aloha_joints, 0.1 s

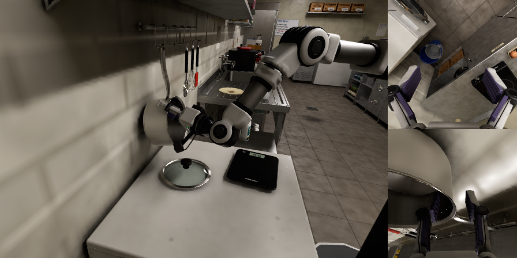R joints 102 10 64 57 75 17, 748 -536 238, 43 -90 9, 57 34 75, 43. L joints 156 0 83 0 -74 0, 563 248 460, 0 0 -100, 0 100 0, 96. Torso joints 746. Camera 1008 78 482, -47 -77 -42, -86 50 4
[2.727, 0.003, 1.440, -0.003, -1.285, 0.000, 1.00, 1.776, 0.169, 1.120, 1.003, 1.316, 0.293, 0.45, 0.746]

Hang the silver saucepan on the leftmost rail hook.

[2.727, 0.003, 1.440, -0.003, -1.285, 0.000, 1.00, 1.867, 0.116, 1.344, 1.035, 1.416, 0.391, 0.45, 0.746]
